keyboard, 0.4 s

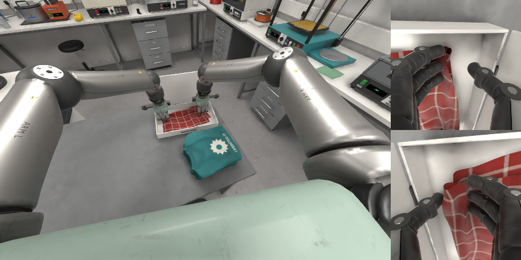R 33 609 600, -5 96 29, 22 29 -93, 32, tips 0 -25 145, 23 24 147, 0 24 147, -23 24 146. L -195 608 545, -6 96 29, -21 -30 93, 32, tips 0 26 145, 23 -24 147, 0 -24 146, -23 -24 146. Base. Head -10 55. Camera 1427, 0 82 57, 100 0 0

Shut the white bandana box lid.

R> a1 r11 w8 i4 j1 L> a1 r11 w4 i4 j1
